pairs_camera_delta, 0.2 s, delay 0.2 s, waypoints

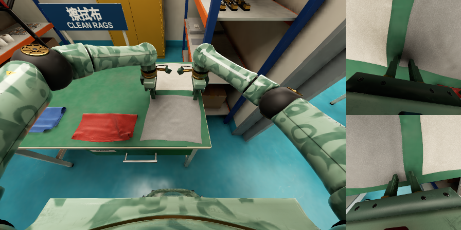R 116 -103 607, 0 58 81, 0 -81 58, 28. L -102 -110 613, 0 57 82, 0 82 -57, 28. Base. Head 0 56. Camera 1264, 0 -56 -83

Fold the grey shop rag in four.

R: position x=+0 y=+2 z=+3 rotation rx=+0.1 ry=+0.0 rz=+0.0 | L: position x=+0 y=+2 z=+3 rotation rx=+0.3 ry=-0.1 rz=-0.1 | base forward=+0 left=-1 turn_left=+0.0 | head pan=+0.6 tilt=-0.1
